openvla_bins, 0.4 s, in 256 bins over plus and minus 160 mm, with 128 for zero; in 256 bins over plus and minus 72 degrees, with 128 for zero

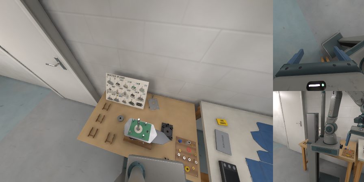R 285 737 79, -19 72 67, -79 -51 33, 106. Base. Head 97 55. Camera 871, 0 -58 -82

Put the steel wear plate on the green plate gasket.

136 110 135 129 121 118 251 128 128 128 128 128
